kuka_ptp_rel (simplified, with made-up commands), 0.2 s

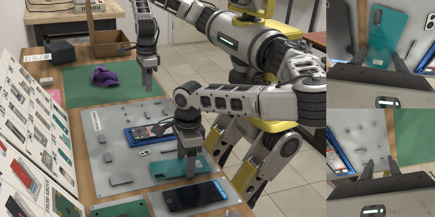R joints 122 42 -119 128 -75 72 -97, 332 -145 81, 0 0 -100, -9 -100 0, 40. L joints 106 59 -116 123 -90 75 -126, 361 227 18, 0 0 -100, -16 -99 0, 71. Torso joints 361. Base. Camera 694 853 596, -34 -80 -50, -92 39 0

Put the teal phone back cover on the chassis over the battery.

L: PTP_REL {A1 1.15, A2 -0.14, A3 1.08, A4 0.17, A5 1.62, A6 1.39, A7 0.07}
L: GRIP(69.2)
